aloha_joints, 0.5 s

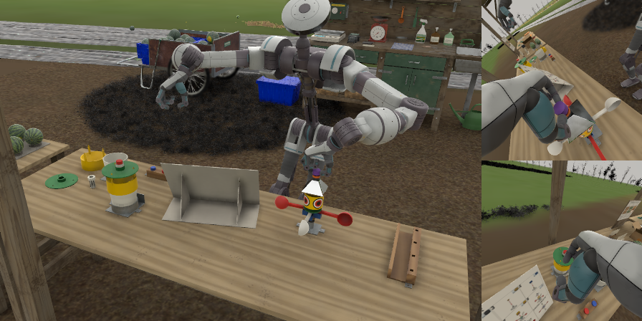R joints 106 49 -73 101 55 -83 92, 830 -216 453, 21 30 -93, 82 -57 0, 20, tips 24 30 133, 25 87 135, 8 54 93. L joints 84 66 -62 87 114 -82 -69, 671 414 271, -2 0 -100, -7 100 0, 18, tips 24 -31 133, 26 -83 136, 9 -56 79. Torso joints 513. Base. Camera 2068 1057 1085, -72 -53 -45, -60 80 1
[1.462, 1.145, -1.083, 1.512, 1.995, -1.426, -1.202, 0.15, 0.024, -0.031, 0.133, 0.026, -0.083, 0.136, 0.009, -0.056, 0.079, 1.843, 0.850, -1.274, 1.764, 0.959, -1.450, 1.603, 0.17, 0.024, 0.030, 0.133, 0.025, 0.087, 0.135, 0.008, 0.054, 0.093, 0.513, 0.000, 0.000, 0.000]

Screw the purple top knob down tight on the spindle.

[1.449, 1.344, -1.148, 1.834, 1.592, -0.950, -0.178, 0.16, 0.024, -0.031, 0.133, 0.025, -0.086, 0.135, 0.009, -0.053, 0.089, 1.850, 0.849, -1.271, 1.766, 0.960, -1.455, 1.602, 0.17, 0.024, 0.030, 0.133, 0.025, 0.087, 0.135, 0.008, 0.054, 0.092, 0.511, 0.000, 0.000, 0.000]
